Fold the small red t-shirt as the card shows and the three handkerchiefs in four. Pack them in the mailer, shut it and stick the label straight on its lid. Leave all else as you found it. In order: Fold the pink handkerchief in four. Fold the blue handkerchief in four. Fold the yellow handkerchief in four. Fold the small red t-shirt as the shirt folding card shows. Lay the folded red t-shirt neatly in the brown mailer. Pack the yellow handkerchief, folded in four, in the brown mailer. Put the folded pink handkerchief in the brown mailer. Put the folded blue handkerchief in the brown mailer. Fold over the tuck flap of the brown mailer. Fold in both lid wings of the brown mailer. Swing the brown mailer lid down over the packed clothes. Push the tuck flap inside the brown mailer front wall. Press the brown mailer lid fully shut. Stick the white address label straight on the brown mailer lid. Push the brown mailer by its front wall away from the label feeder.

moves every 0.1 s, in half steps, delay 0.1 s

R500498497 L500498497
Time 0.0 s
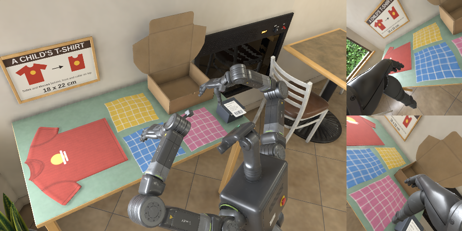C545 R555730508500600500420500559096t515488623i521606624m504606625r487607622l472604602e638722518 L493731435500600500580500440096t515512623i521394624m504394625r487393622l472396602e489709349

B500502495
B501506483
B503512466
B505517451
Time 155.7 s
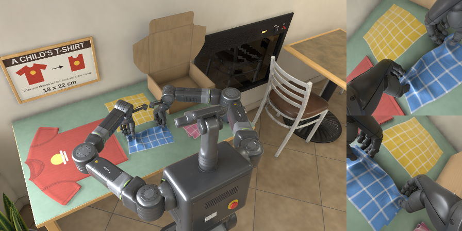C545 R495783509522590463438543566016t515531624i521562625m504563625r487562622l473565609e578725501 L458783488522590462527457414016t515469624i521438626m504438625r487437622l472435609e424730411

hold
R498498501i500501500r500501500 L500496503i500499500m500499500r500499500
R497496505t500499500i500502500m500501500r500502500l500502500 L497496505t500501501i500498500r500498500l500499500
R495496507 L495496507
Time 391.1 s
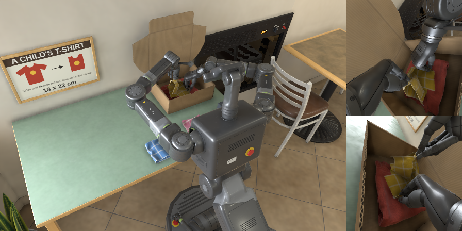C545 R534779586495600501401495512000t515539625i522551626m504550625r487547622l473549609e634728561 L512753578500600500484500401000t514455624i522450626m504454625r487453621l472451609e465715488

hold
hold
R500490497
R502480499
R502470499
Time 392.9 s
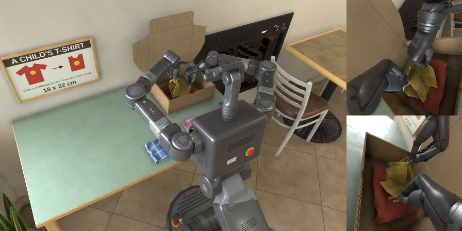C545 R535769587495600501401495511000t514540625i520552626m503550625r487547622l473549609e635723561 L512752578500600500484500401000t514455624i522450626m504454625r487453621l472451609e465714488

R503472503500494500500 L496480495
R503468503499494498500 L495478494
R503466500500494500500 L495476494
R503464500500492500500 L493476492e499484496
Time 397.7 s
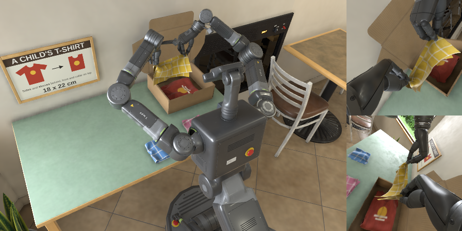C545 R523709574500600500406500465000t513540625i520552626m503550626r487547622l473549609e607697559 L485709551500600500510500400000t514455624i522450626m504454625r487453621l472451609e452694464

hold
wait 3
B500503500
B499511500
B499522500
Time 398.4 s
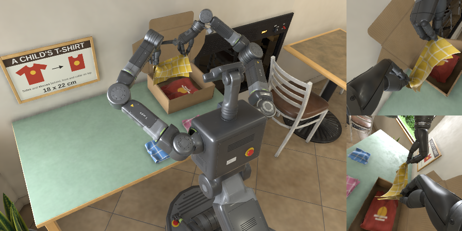C545 R523709574500600500406500465000t513540625i520552626m503550626r487547622l473549609e605697558 L485709551500600500510500400000t514455624i522450626m504454625r487453621l472451609e450694463

B498532501
R492496491 L491498492 B498541501
B498548501
B497554501
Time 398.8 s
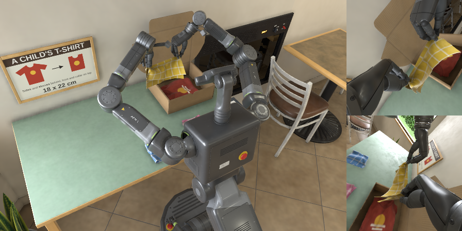C545 R509709565500600500407500465000t513540625i520552626m503550626r487547622l473549609e591696549 L471709542500600500510500401000t514455624i522450626m504454625r487453621l472451609e436694453

B497559501
B497563501
B497564501
B496564501
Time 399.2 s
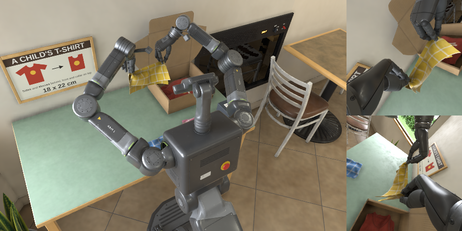C545 R488709551500600500407500464000t513540625i520552626m503550626r487547622l473549609e568697534 L449709527500600500510500401000t514455624i522450626m504454625r487453621l472451609e414694438

B496563501
B497561501
B497555501
B497549501
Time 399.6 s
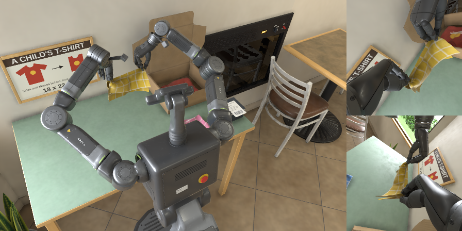C545 R464709534500600500407500464000t513540625i520552626m503550626r487547622l473549609e546697519 L426709511500600500511500401000t514455624i522450626m504454625r487453621l472451609e391694423

B498541500
B498533500
B499524500
B499514501
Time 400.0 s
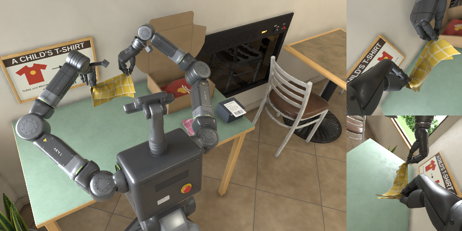C545 R449709525500600500407501464000t513540625i520552626m503550626r487547622l473549609e533697510 L411709502500600500511500401000t514455624i522450626m504454625r487453621l472451609e379694415

hold
hold
hold
hold
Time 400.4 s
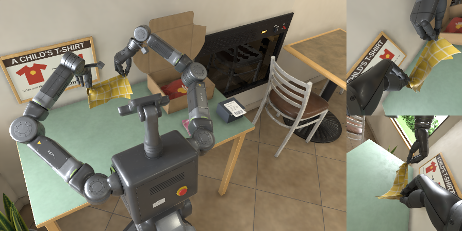C545 R448709524500600500407500464000t513540625i520552626m503550626r487547622l473549609e532697510 L410709501500600500511500401000t514455624i522450626m504454625r487453621l472451609e378694414

hold
hold
R500498497
hold
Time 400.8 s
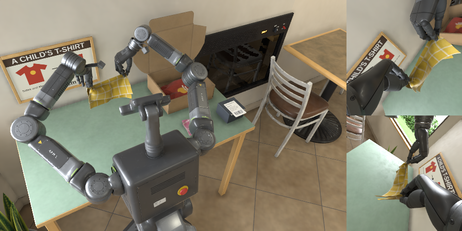C545 R448709524500600500407500464000t513540625i520552626m503550626r487547622l473549609e532697510 L410709500500600500511500401000t514455624i522450626m504454625r487453621l472451609e378694413

hold
hold
hold
R503502500500498500500 L498502507500504500500
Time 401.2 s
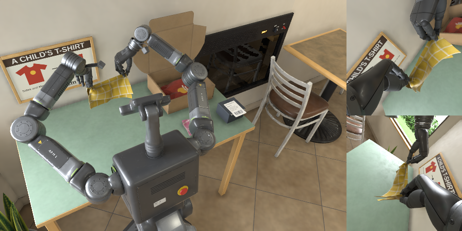C545 R448709524500600500407500464000t513540625i520552626m503550626r487547622l473549609e532697510 L410709501500600500511500401000t514455624i522450626m504454625r487453621l472451609e378694413

R503506503 L494506518500508500500
R502510506500496500500 L493510525500510500500
R504512507500494500500 L494514527500512500500
R505516506500494500500 L492516528500514500500
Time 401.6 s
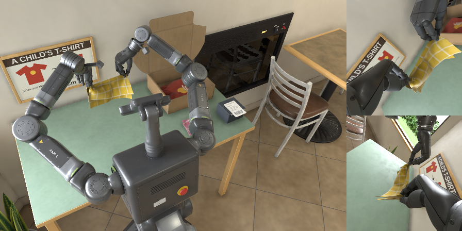C545 R448711525500600500408500461000t513540625i520552626m503550626r487547622l473549609e532698510 L409711505500600500505500400000t514455624i522450626m504454625r487453621l472451609e379696417

R507518505500494500500 L492516531501516502500
R508520503500494500500 L495520534501516502500
R510524505500494500500 L495524536501518502500
R511526506500494500500 L496528535500518500500
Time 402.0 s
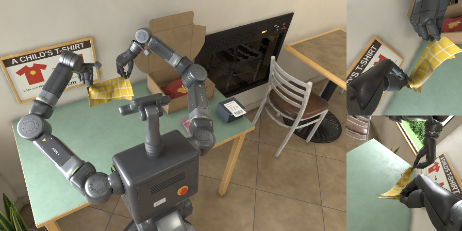C545 R450716527500600500410500457000t513540625i520552626m503550626r487547622l473549609e533701511 L407716512500600500493500400000t514455624i522450626m504454625r487453621l472451609e381700422

R511528506500494500500 L498528534502518499500
R510532505500492500500 L502530533502520499500
R511532504500492500500 L502532530501520502500
R513534502500494500500 L505536530501518502500
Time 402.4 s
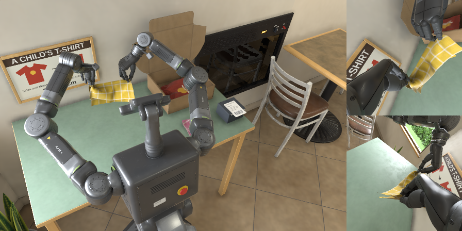C545 R452723528500600500412500453000t513540625i520552626m503550626r487547622l473549609e535706513 L407723520500600500478500402000t514455624i522450626m504454625r487453621l472451609e384705428

R515536502500496500500e515520505 L506536529500516500500
R517540501500496500500e520518504 L508538527500516500500
R516540500500496500500 L511540528500516500500
R516540497500496500500 L511540525502516499500
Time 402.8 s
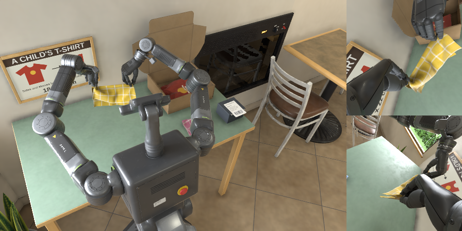C545 R455731529500600500414500450000t513540625i520552626m503550626r487547622l473549609e539710514 L408731527500600500466500406000t514455624i522450626m504454625r487453621l472451609e388710433

R516540497500496500500 L511542522502516499500
R517538496 L511538519501514502500
R516538494500498500500 L513538518501512502500
R516536494500496500500 L513534515500512500500
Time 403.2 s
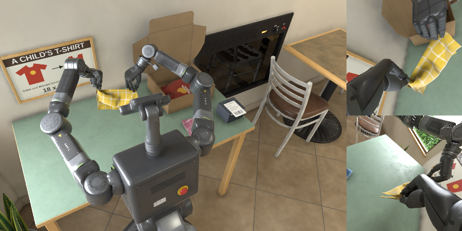C545 R458740529500600500415500448000t513540625i520552626m503550626r487547622l473549609e544716514 L411740532500600500456500410000t514455624i522450626m504454625r487453621l472451609e392715438

R513532494 L512534514500510500500
R513528494500498500500 L512528511500508500500e517508514
R510524494500498500500e513508499 L511524506500508500500
R506514495 L504512502
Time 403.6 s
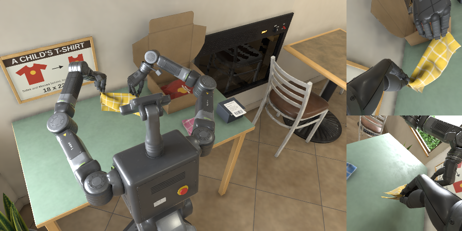C545 R461748528500600500416500446000t513540625i520552626m503550626r487547622l473549609e548719514 L413748536500600500450500414000t514455624i522450626m504454625r487453621l472451609e396717441

hold
hold
L500498497
hold
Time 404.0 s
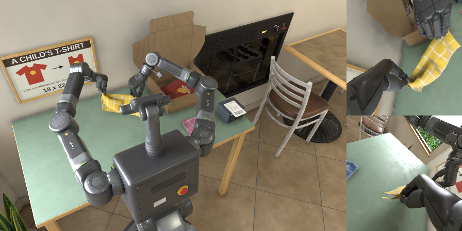C545 R462749528500600500416500446000t513540625i520552626m503550626r487547622l473549609e548719514 L414749536500600500448500414000t514455624i522450626m504454625r487453621l472451609e396717441

hold
hold
hold
hold
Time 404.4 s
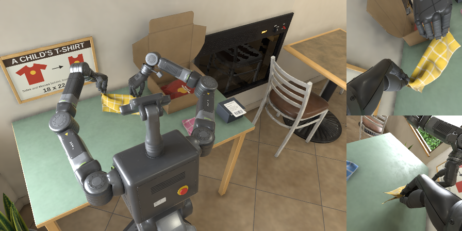C545 R462749528500600500416500446000t513540625i520552626m503550626r487547622l473549609e548719514 L414749536500600500448500414000t514455624i522450626m504454625r487453621l472451609e396717441

hold
hold
hold
hold
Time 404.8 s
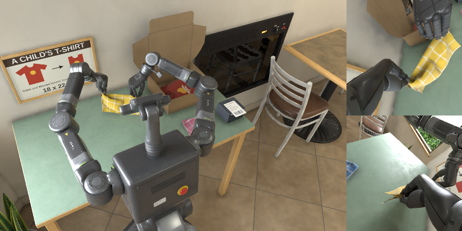C545 R462749528500600500416500446000t513540625i520552626m503550626r487547622l473549609e548719514 L414749536500600500448500414000t514455624i522450626m504454625r487453621l472451609e396717441

hold
hold
R499504493 L498506491503500500500
R497512487503500500500 L497514487
R496518483 L496518483504500499500
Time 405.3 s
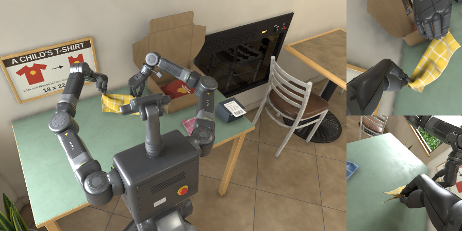C545 R462750528500600500416500446000t513540625i520552626m503550626r487547622l473549609e549720514 L414750535500600501448500414000t514455624i522450626m504454625r487453621l472451609e394719440

R497520481503500500500 L497518481
R497522481 L497522479504500499500
R496522480503500500500 L497524476506502498500
R496524474504500499500 L496526474506502498500
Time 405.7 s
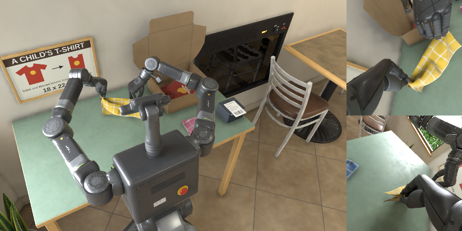C545 R461755524500600502416501446000t513540625i520552626m503550626r487547622l473549609e550722514 L413755532500600504448503414000t514455624i522450626m504454625r487453621l472451609e388724435

R495526473 L495526473504500499500
R495526470 L495526470506500500500
R495526467503500500500 L495528467507500499500
R495526467 L494528466506500498500
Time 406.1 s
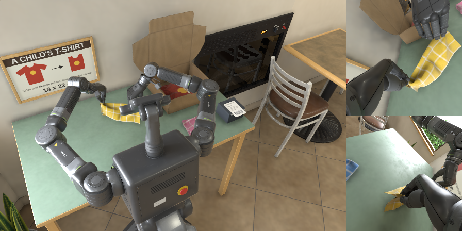C545 R460761519501600504416502446000t513540625i520552626m503550626r487547622l473549609e552724514 L412761527501600508448507415000t514455624i522450626m504454625r487453621l472451609e381729427

R494528466503500500500 L494526463506500498500
R495528464504500499500e500504500 L494528463504500499500
R496526461e500502500 L494528463504500499500
R494524463503500500500e500504500 L494526463507500499500
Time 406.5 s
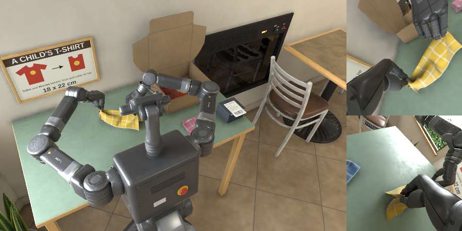C545 R459767512501600507416505446000t513540625i520552626m503550626r487547622l473549609e553726514 L411767519502599512448511415000t514455624i522450626m504454625r487453621l472451609e375734419

R494526463 L494526460507500499500
R496524461503500500500 L494526460504500499500
R496524461 L493524461504500499500e480512456
R494524463503500500500 L494522463506500498500
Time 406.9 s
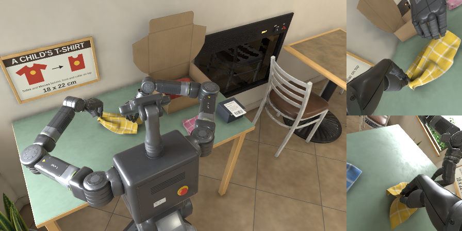C545 R458773504501600509416505446000t513540625i520552626m503550626r487547622l473549609e553727514 L410773512503599516448515416000t514455624i522450626m504454625r487453621l472451609e371738409

R494522463 L496522461506500498500
R495518464502500499500 L495520464504500499500
R497516466504500499500 L495518467503500500500
R497516469 L495514467503500500500
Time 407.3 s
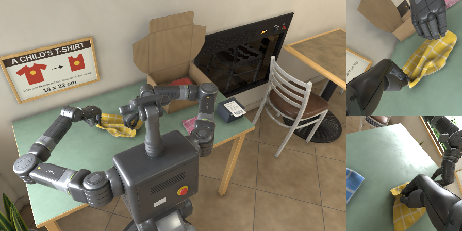C545 R456778497502599510416507446000t513540625i520552626m503550626r487547622l473549609e551729514 L408778504504598520449519416000t514455624i522450626m504454625r487453621l472451609e368741401

R497514469 L498514467504500499500
R496510471 L496510471
R498510473 L496510474503500500500
R497508476502500499500 L497508476
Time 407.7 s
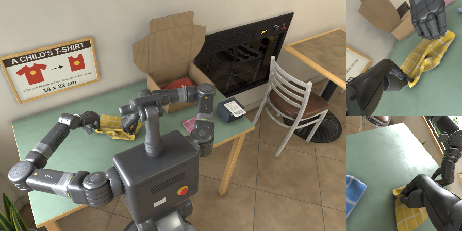C545 R455781490502599511416508446000t513540625i520552626m503550626r487547622l473549609e549730514 L407781498504597523449522417000t514455624i523450626m504454625r487453621l472451609e366742394

R497506479 L500508479503500500500
R499502487 L499502487
hold
hold
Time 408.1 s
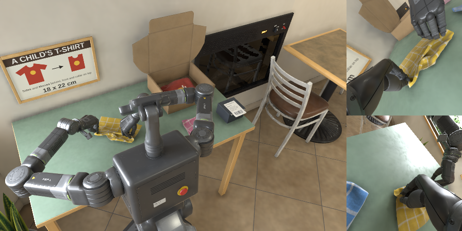C545 R455782487502599512416509446000t513540625i520552626m503550626r487547622l473549609e548730514 L407783495504597524449523417000t514455624i523450626m504454625r487453621l472451609e365743391

hold
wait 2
R500498500
hold
hold
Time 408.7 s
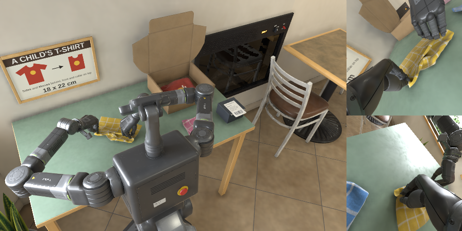C545 R455782487502599512416508446000t513540625i520552626m503550626r487547622l473549609e548730514 L407783495504597524449523417000t514455624i523450626m504454625r487453621l472451609e365743391

hold
Rt503517494i500490496m501496498r500501500l499501501 Lt503488495i498508497m500502498r500498501l500499500
Rt503508497i501497499m501502499r500506500l499506501 Lt502498498i498501499m500495499r500493501l499495500
Rt502497499i501507500m501508500r500512500l499512501 Lt501509500i499493500m499488500r500490500l500490500
Rt501493500i500509500m500509500r500509500l500513500 Lt501512501i500491501m500490501r501494499l500488500
Rt501492500i499509499m500508500r500508500l501506499 Lt501510501i500491501m500492501r500492500l501494500
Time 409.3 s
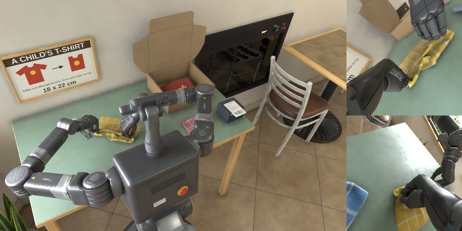C545 R455782487502599512416508446001t514540624i521555626m504556625r487555622l472558610e548730514 L407783495504597524449523417000t514459624i521447626m503446625r487446621l472444609e365743391

Ri500505499m500504500l501503499 Li500494499m501495500l501495500
Rt500498500i500501500m500501500
Lr500498500l500498500
hold
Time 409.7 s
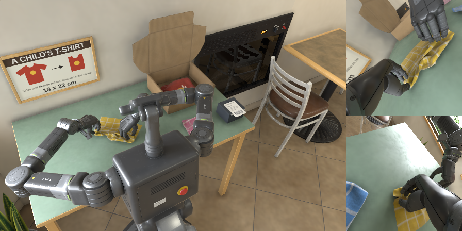C545 R455782487502599512416508446014t515533624i521561625m504561625r487561622l473563609e548730514 L407783495504597524449523417012t515467624i521440625m504440625r487440622l473437609e365743391

hold
Rt500495500i500505500m500505500r500506500l500506500 Lt500506500i500495500m500494500r500494500l500495500
R502496499t500494500i500506500m500506500 L500496497i500494500l500494500
R502492499t500496500i500504500m500504500r500504500l500504500 L500492497
R502486499t500495500i500505500m500505500r500505500l500505500 L500488497t500505500i500495500m500495500r500495500l500495500
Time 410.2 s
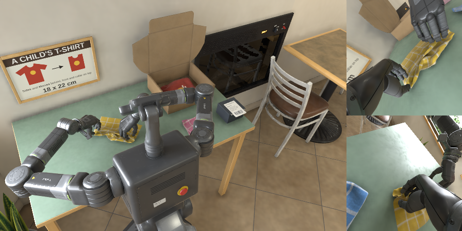C545 R455782487502599512416508446023t515528625i521566626m504566625r487566622l472568609e548730514 L407783494504597524449523417022t515472624i521435625m504434625r487434622l472432609e365743390

R502488499 L502488496t500504500
hold
L502496499
hold
